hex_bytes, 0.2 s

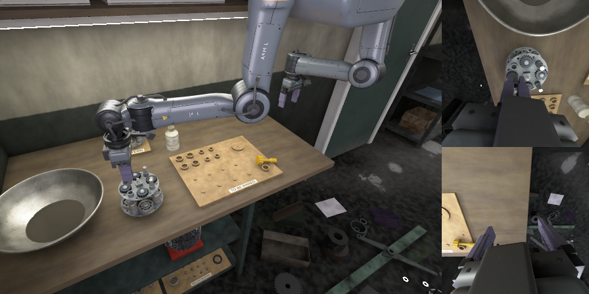R 360 517 1098, 0 100 0, 77 0 64, 94. L -269 522 541, 0 100 0, -26 0 97, 12. Base. Camera 1519, 2 60 80, 100 -4 0

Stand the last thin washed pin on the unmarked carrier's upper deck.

8008008008008008000008477CB8C8800800800FFF800800800
